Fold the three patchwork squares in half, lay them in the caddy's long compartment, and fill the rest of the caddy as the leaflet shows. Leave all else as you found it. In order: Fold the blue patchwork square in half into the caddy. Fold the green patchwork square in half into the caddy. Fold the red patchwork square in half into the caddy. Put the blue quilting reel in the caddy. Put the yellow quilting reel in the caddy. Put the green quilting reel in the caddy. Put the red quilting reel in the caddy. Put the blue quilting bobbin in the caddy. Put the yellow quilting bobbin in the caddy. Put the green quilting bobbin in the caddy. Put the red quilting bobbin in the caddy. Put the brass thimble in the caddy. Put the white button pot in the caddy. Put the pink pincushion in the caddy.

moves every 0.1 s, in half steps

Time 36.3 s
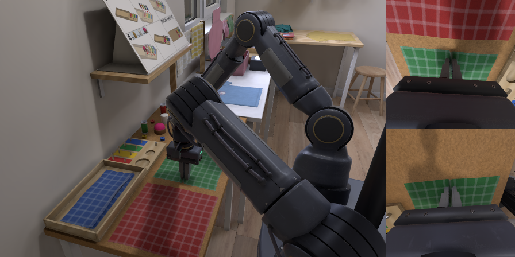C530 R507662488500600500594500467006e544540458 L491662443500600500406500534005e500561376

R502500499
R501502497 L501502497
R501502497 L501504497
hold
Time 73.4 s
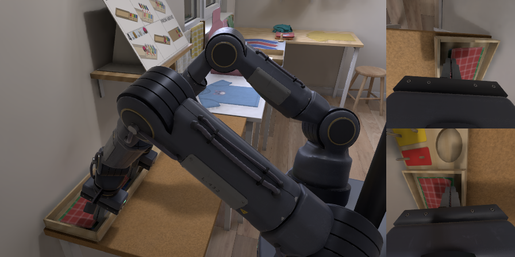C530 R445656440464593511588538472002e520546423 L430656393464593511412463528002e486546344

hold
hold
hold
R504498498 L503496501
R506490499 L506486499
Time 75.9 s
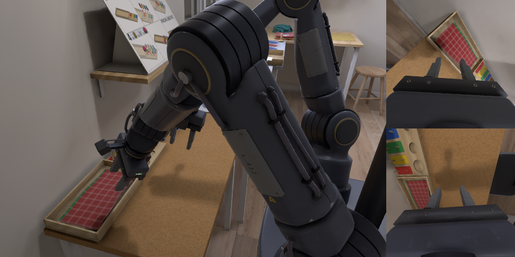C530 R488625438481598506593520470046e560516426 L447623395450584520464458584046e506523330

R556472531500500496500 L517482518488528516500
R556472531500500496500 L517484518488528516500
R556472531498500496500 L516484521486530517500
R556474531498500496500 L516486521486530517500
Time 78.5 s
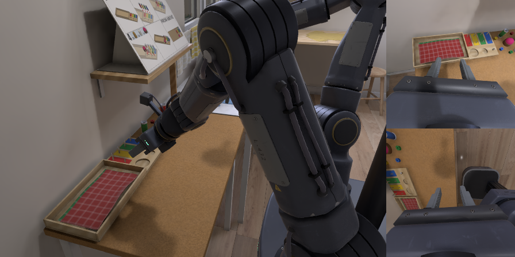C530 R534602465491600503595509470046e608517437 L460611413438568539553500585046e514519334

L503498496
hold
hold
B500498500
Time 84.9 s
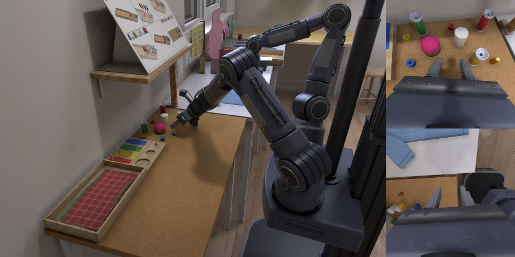C530 R561632556491600503595509470046e635547528 L479657530438568539554500584046e532565449

hold
hold
L501498497
L501494497500500500504
L504484495
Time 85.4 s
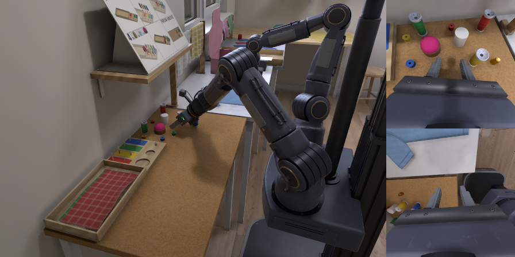C530 R561632556491600503595509470046e635547528 L478656530438568539554500584046e532566450

L509470495
L513458495
L519450494
L528454494
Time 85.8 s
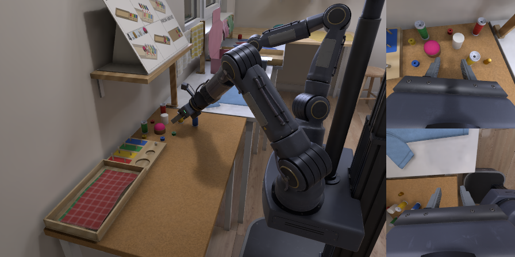C530 R561632556491600503595509470046e635547528 L481648529438568539554500584050e534562446

L539462492500502500500
L548474492500504500500
L553480494500504500500
L559482495500504500500
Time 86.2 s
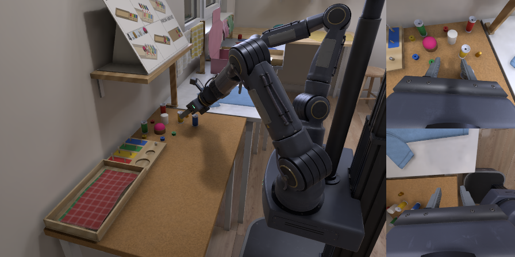C530 R561632556491600503595509470046e635547528 L490643528439568540555500583050e538557442

L559484495500504500500
L557488496500504500500
L555498500500504500500
L549512507500506500500
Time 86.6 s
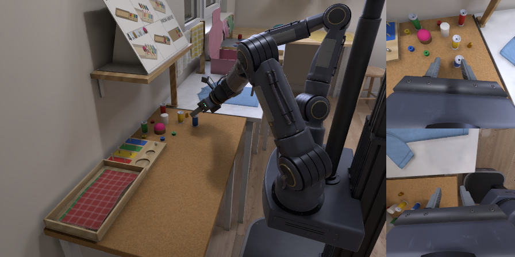C530 R561632556491600503595509470046e635546528 L503641528441568542558500581050e543554441

L545522512500506500500
L535522510500504500500
L524516507
L511508503
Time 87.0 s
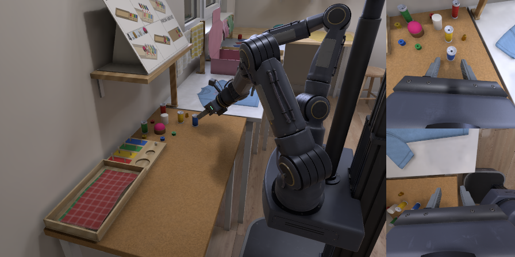C530 R561632556491600503595509470046e635546528 L510646531442568544560500580050e546555445

L504502500500502500500
hold
hold
L493508504
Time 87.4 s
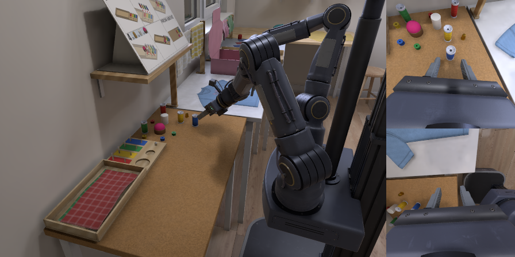C530 R561632556491600503595509470046e635546528 L510646531442568544561500579050e546555445

L485516510
L478524514
L476526515503500501500
L476528518
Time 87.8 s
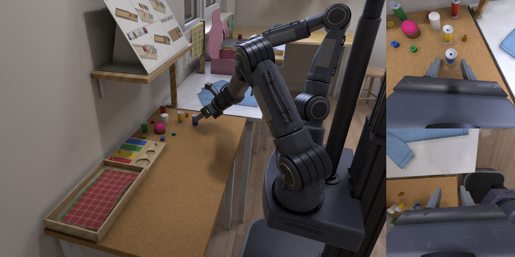C530 R561632556491600503595509470046e635546528 L506650534442568544561500579050e544558449

L476528518
L477524517
L482520512
L489512506
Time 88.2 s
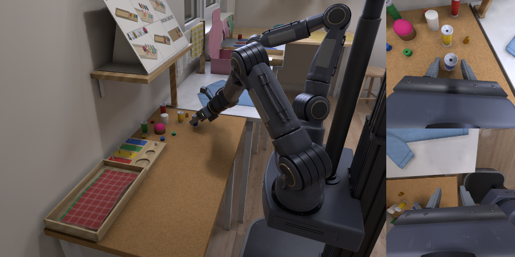C530 R561632556491600503595509470046e635547528 L500656538442568545561500579050e541563454

hold
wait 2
L502498499500500500496
hold
hold
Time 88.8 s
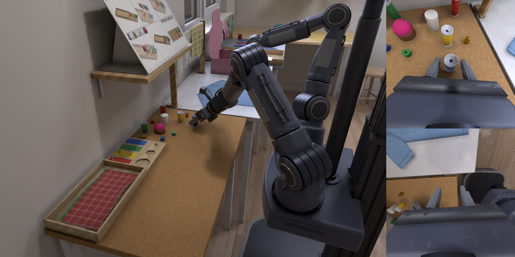C530 R561632556491600503595509470046e635547528 L500657538442568545561500579047e541563454

L501498497500500500496
hold
L501498497500500500496
hold
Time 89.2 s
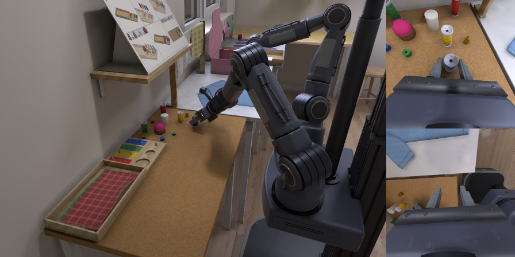C530 R561632556491600503595509470046e635547528 L500657538442568545561500579039e541563454

L502498499502500499496
hold
L501498497500500500496
hold
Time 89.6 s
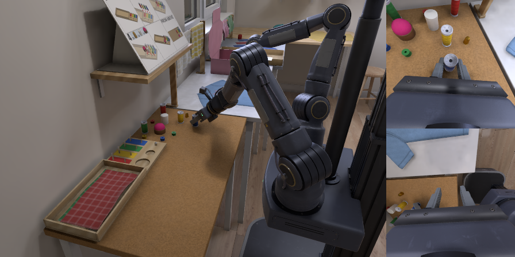C530 R561632556491600503595509470046e635547528 L500657538442568545561499579031e541563454

L499498498500500500496
hold
L501498497500500500496
hold
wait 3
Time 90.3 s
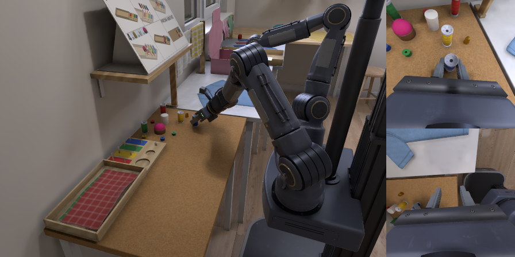C530 R561632556491600503595509470046e635547528 L500657538442568545561500579028e541563454

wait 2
L502488499
L502476499
L501462497
L498456496
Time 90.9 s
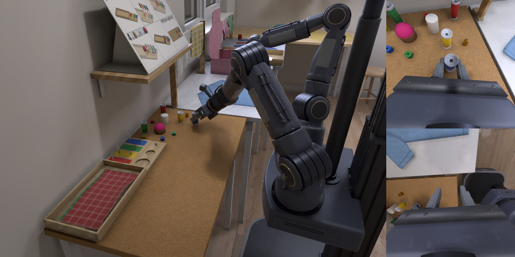C530 R561632556491600503595509470046e635547528 L500654538442568545561500579028e541562452

L494450494
L491450491
L480460484500496500500
L468472474500492500500
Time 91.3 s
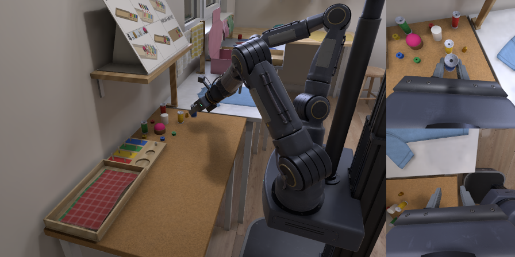C530 R561632556491600503595509470046e635546528 L498643536442568544560500580028e540558447

L456486465500490500500
L447494458501490502500
L445498457501492502500
L445498457500492500500
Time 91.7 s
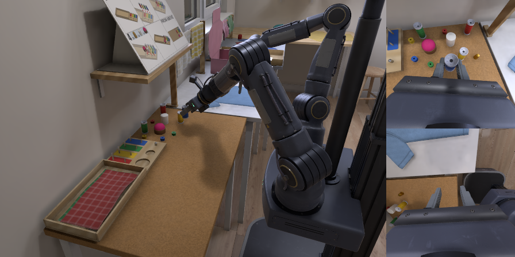C530 R561632556491600503595509470046e635546528 L489642530439568541555500583028e538557442

L445500457500490500500
L445500457500490500500
L445498457500490500500
L445498457500490500500
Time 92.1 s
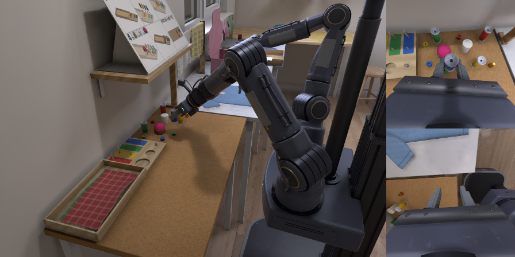C530 R561632556491600503595509470046e635547528 L476642520436568536549500587028e534557438

L446498459500490500500
L446498459501490502500
L445498457501490502500
L445500457500490500500
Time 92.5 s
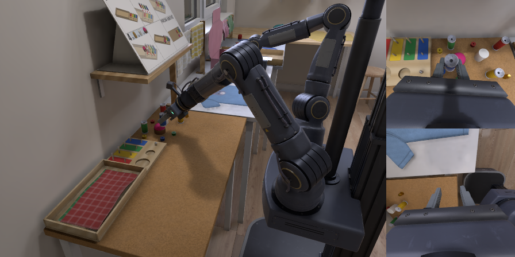C530 R561632556491600503595509470046e635547528 L465642512433568531542500591028e531558435

L446500459500490500500
L446498459500492500500
L447498458500492500500
L447498458500490500500
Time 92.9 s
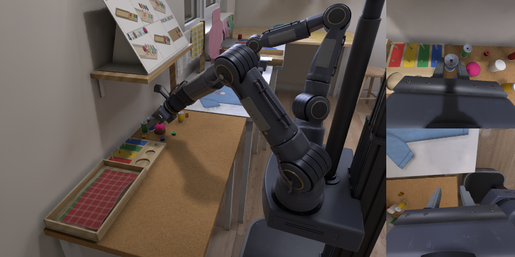C530 R561632556491600503595509470046e635547528 L453642504432568527537500593028e527559432

L455498463501492502500
L462498468501494502500
L468498474500494500500
L477498483
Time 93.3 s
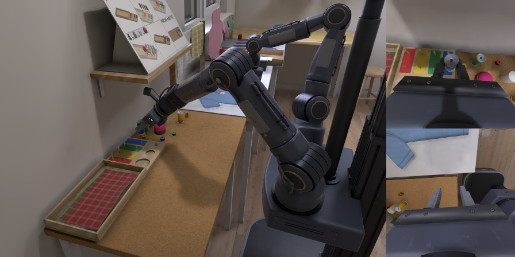C530 R561632556491600503595509470046e635547528 L444642497430568523532500595028e524561429

L490500490500498500500
hold
L502498499
hold
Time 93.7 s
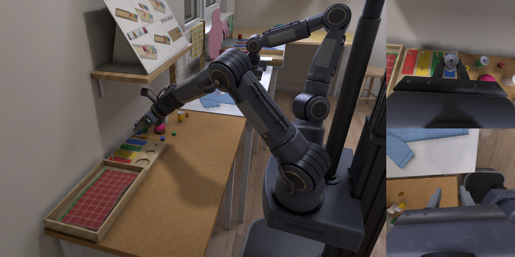C530 R561632556491600503595509470046e635547528 L443642496430568523531500595028e524561429

L500498500
L489500504
L474500507
L466500509502500499500
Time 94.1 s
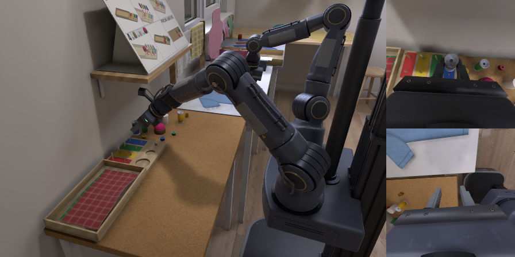C530 R561632556491600503595509470046e635547528 L439642497430568523531500595028e522563430

L466498509
L467500511
L469500510
L482500505
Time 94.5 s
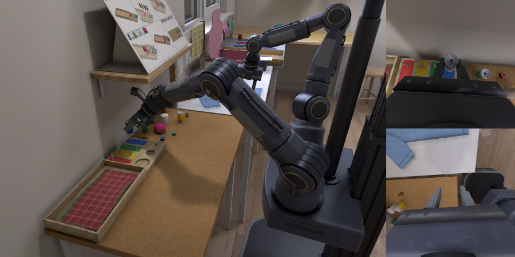C530 R561632556491600503595509470046e635547528 L432643500431568523531499595028e518568431

hold
L502498499
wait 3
L501500497
L501506497
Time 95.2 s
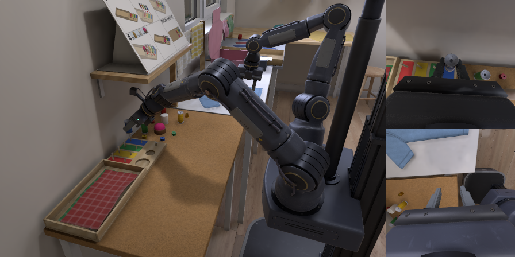C530 R561632556491600503595509470046e635547528 L432643500430568523531499595028e517568431

L502510499
L502510499
L502510499
L501510497
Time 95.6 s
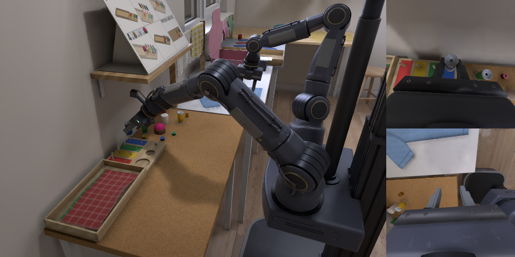C530 R561632556491600503595509470046e635547528 L432645500431568523531499595028e517569432

L501510497
L501510497
L502510499
L502510499
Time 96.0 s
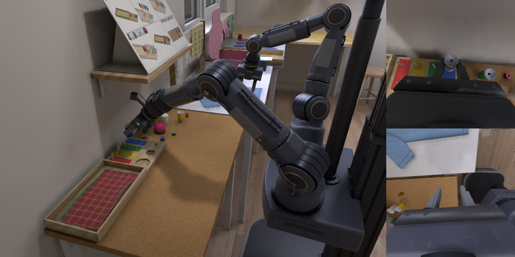C530 R561632556491600503595509470046e635547528 L432647500430568523531499595028e517570433

L502510499
L502510499
L502510499
L501510497
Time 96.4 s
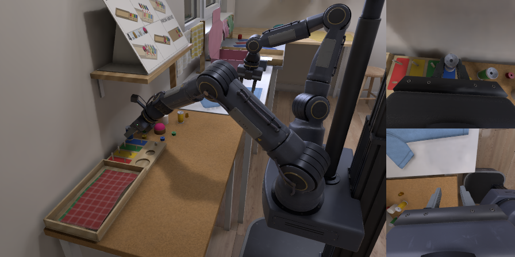C530 R561632556491600503595509470046e635547528 L432650500431568523531499595028e516570434

L501510497
L502510499500498500500
L502508499
L502504499
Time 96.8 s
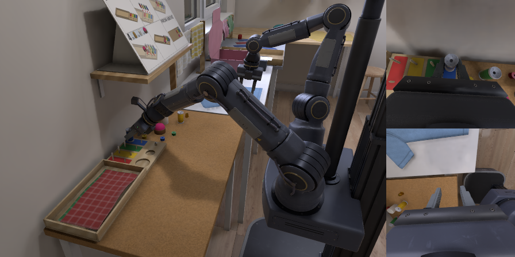C530 R561632556491600503595509470046e635547528 L432652500430568522530499595028e516571436

hold
hold
L502498499500500500510
L501498497500500500509
hold
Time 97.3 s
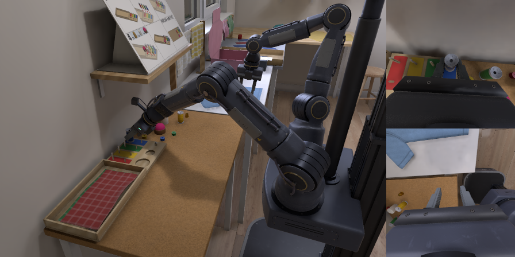C530 R561632556491600503595509470046e635547528 L432653500430568522530500595033e516571436

hold
hold
L502498499
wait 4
L509490495
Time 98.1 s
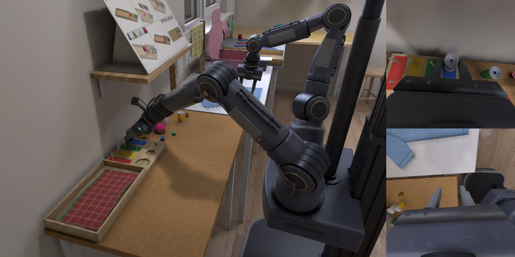C530 R561632556491600503595509470046e635547528 L432653500430568522530500595037e516571436

L520480491
L531470490
L539464488
L545462491500502500500
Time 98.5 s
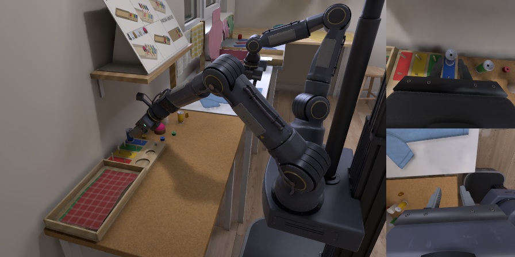C530 R561632556491600503595509470046e635547528 L439647498430568523530499595037e520566433

L553464501500504500503
L557476517499508498500e521478488
L563488532499510498507e518486499
L563496541500512500500e518490508
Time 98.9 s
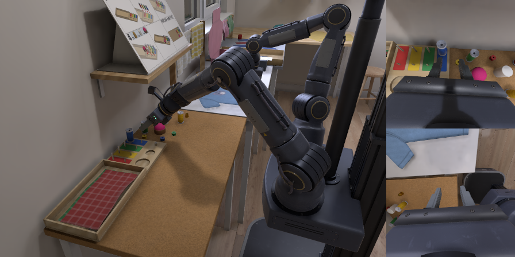C530 R561632556491600503595509470046e635547528 L451642503432569526536500593044e526560431

L562498543500512500506
L562498543500514500500
L562498543500514500504
L563498545500514500500
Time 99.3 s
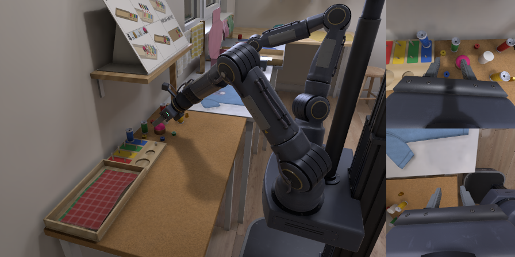C530 R561632556491600503595509470046e635547528 L464642512435568533545500589050e530559434

L563498545500512500500
L565498544500512500500
L565500544500514500500
L562500543500514500500
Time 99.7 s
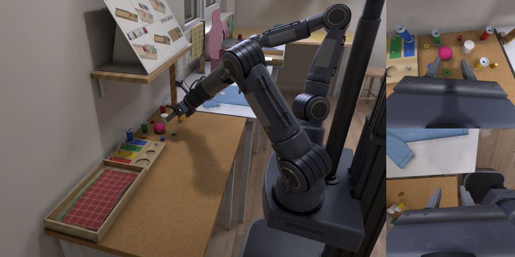C530 R561632556491600503595509470046e635547528 L477642522438568538553500585050e534558437

L562498543500512500500
L562498543500512500500
L561500544500512500500
L548506542500510500500
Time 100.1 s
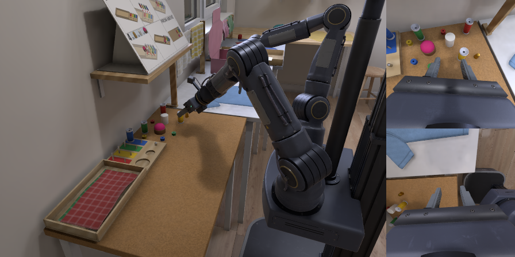C530 R561632556491600503595509470046e635547528 L489643531441569543560500580050e537558442

L534510541
L522512536
L515510528
L507504512
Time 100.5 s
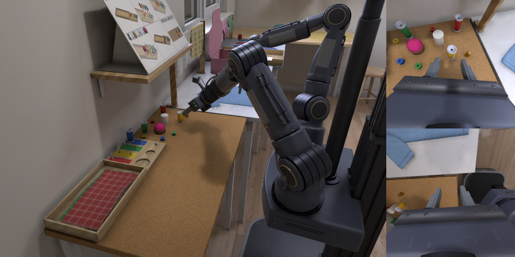C530 R561632556491600503595509470046e635547528 L493645538442569544561500579050e538561448

L502500504
hold
hold
L493508504
L484518509
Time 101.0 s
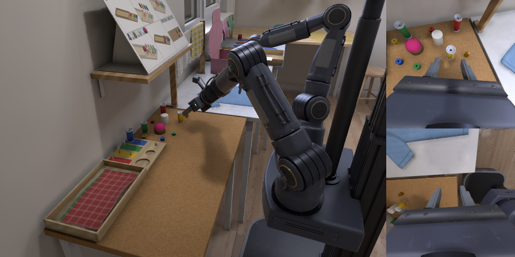C530 R561632556491600503595509470046e635547528 L493645539442569544561500579050e538561449

L478526514
L475526516
L473528517
L473526517
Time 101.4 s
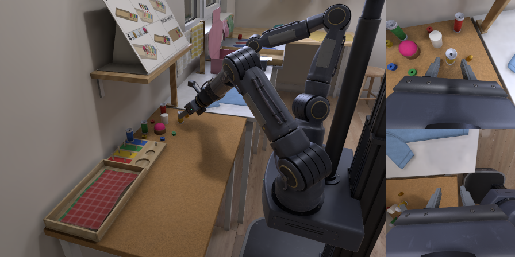C530 R561632556491600503595509470046e635547528 L488652543442569544561500579050e535567454

L477524517
L483520514
L488512507
L496504500503500501500
